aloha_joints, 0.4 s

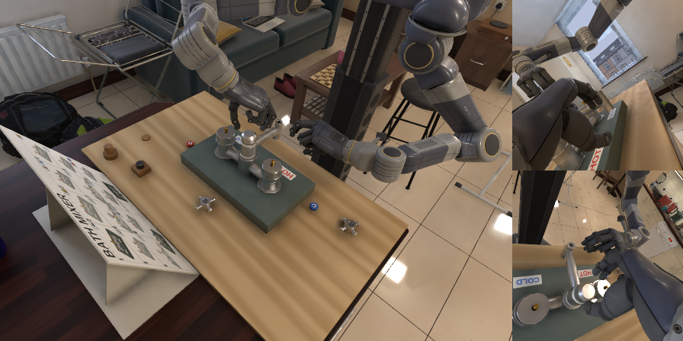R joints 12 90 -80 57 124 -100 -89, 467 0 210, -1 2 -100, -77 64 2, 46, tips 15 16 125, 24 78 126, 6 77 125, -10 41 66, -22 39 59. L joints 97 46 -110 112 123 -58 -84, 336 77 124, 13 -70 -70, -12 69 -71, 49, tips 15 -14 124, 23 -79 125, 6 -78 125, -10 -40 66, -21 -39 60. Torso joints 650. Base. Camera 938 414 713, -53 -43 -73, -68 73 7
[1.684, 0.811, -1.915, 1.947, 2.146, -1.015, -1.465, 0.51, 0.015, -0.014, 0.124, 0.023, -0.079, 0.125, 0.006, -0.078, 0.125, -0.010, -0.040, 0.066, -0.021, -0.039, 0.060, 0.205, 1.577, -1.395, 1.001, 2.156, -1.738, -1.548, 0.48, 0.015, 0.016, 0.125, 0.024, 0.078, 0.126, 0.006, 0.077, 0.125, -0.010, 0.041, 0.066, -0.022, 0.039, 0.059, 0.650, 0.000, 0.000, 0.000]

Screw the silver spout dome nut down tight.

[1.684, 0.811, -1.915, 1.947, 2.146, -1.015, -1.465, 0.51, 0.015, -0.014, 0.124, 0.023, -0.078, 0.125, 0.006, -0.079, 0.125, -0.010, -0.040, 0.066, -0.021, -0.039, 0.059, 0.205, 1.530, -1.411, 1.008, 2.111, -1.708, -1.571, 0.47, 0.015, 0.017, 0.124, 0.024, 0.077, 0.125, 0.006, 0.077, 0.125, -0.010, 0.041, 0.066, -0.021, 0.039, 0.059, 0.650, 0.000, 0.000, 0.000]
